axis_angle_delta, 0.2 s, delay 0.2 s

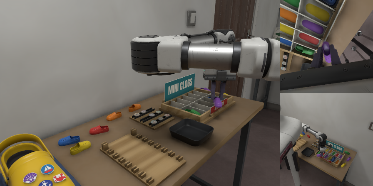R 445 -294 93, 0 0 -100, -96 -28 0, 20. Base. Camera 403 514 385, 40 -85 -33, -91 -41 -3

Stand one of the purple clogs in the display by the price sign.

position: 4.6 -3.7 -0.2; rotation: -0.01 -0.01 1.00 36.5; gripper: 0.0
base: 0.0 0.0 0.0
